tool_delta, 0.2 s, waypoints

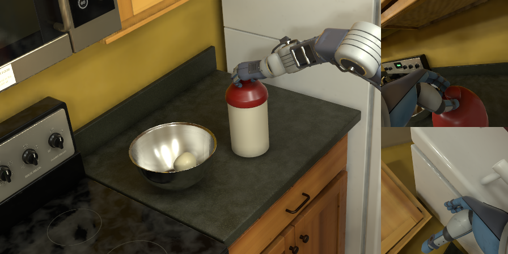R 455 628 1804, -97 -13 23, 24 -9 97, 81, tips 13 -10 103, 18 89 104, 3 90 105, -11 90 102. L 69 906 1677, -16 78 60, 98 20 0, 31, tips 14 -16 105, 19 -60 105, 4 -59 107, -10 -53 102. Camera 1163, -6 53 84, 99 10 0

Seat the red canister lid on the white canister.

R500500500500500500500 L499499497500500500545t499524498i500474499m500480499r500469500
